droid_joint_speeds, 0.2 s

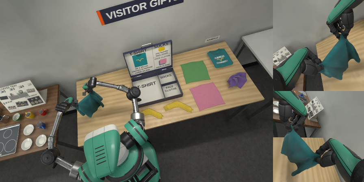R joints 100 39 -56 90 77 -90 27, 573 -131 1155, -2 7 -100, 93 37 0, 2, tips 13 35 125, 22 51 126, 5 54 126, -13 48 122, -27 49 109. L joints 118 29 -80 86 -95 80 -138, 566 19 1154, -2 -6 -100, -94 34 0, 2, tips 18 -36 125, 22 -53 127, 4 -52 124, -13 -47 122, -28 -49 109. Torso joints 219. Base. Camera -269 -167 2270, 44 -20 -87, -65 -75 -16

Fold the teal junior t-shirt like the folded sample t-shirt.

[0.03, -0.05, -0.03, 0.01, -0.06, -0.03, 0.14, 1.00, 0.000, 0.000, 0.000, 0.000, 0.000, 0.000, 0.000, 0.000, 0.000, 0.000, 0.000, 0.000, 0.000, 0.000, 0.000, -0.03, 0.03, 0.03, -0.07, 0.05, -0.03, -0.19, 1.00, 0.000, 0.000, 0.000, -0.002, 0.004, -0.005, 0.000, 0.000, 0.000, 0.000, 0.000, 0.000, 0.000, 0.000, 0.000, 0.000, 0.000, 0.000, 0.00]
